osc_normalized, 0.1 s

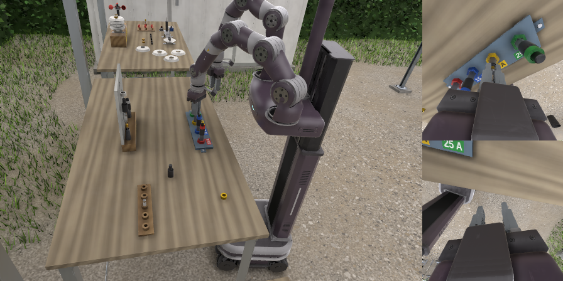R 299 -338 121, -1 1 -100, 55 -84 -1, 39. L 394 -119 82, 0 0 -100, -58 -82 0, 9. Base. Camera 386 1118 815, -5 -81 -59, -100 1 8

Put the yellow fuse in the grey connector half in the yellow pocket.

[0.000, 0.000, 0.000, 0.000, 0.000, 0.000, 0.16, 0.000, 0.000, 0.000, 0.000, 0.000, 0.000, 0.99, 0.000, 0.000, 0.000]
